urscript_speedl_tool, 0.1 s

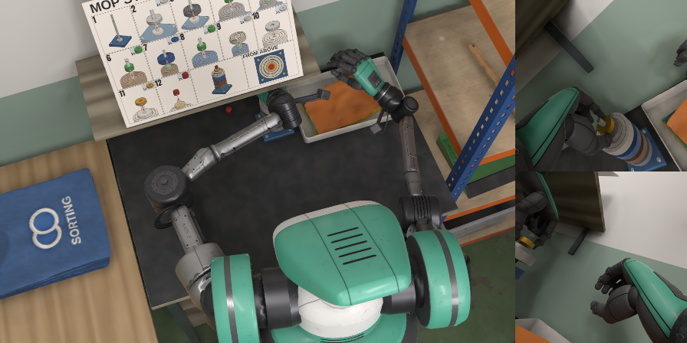R 146 1575 1011, -78 34 53, -24 -94 24, 20, tips 15 29 124, 21 64 125, 4 65 125, -12 64 122, -28 67 109. L -20 1538 911, -8 97 23, 33 25 -91, 17, tips 14 -23 125, 15 -67 126, 6 -44 74, -10 -41 65, -21 -40 59. Base. Camera 1709, -4 91 41, 100 4 0

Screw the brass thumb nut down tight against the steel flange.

speedl(in_tool([0.000, 0.000, 0.000, 0.00, 0.00, 0.00]), a=5) # right
rq_move(201) # right
set_thumb([0.000, 0.000, 0.000]) # right
set_index([0.000, 0.000, 0.000]) # right
set_middle([0.000, 0.000, 0.000]) # right
set_ring([0.000, 0.000, 0.000]) # right
set_little([0.000, 0.000, 0.000]) # right
speedl(in_tool([0.000, 0.000, 0.000, 0.00, 0.00, 0.00]), a=5) # left
rq_move(249) # left
set_thumb([-0.016, -0.006, 0.001]) # left
set_index([0.013, 0.007, 0.000]) # left
set_middle([0.000, 0.000, 0.000]) # left
set_ring([0.000, 0.000, 0.000]) # left
set_little([0.000, 0.000, 0.000]) # left
set_base([0.000, 0.000, 0.00])
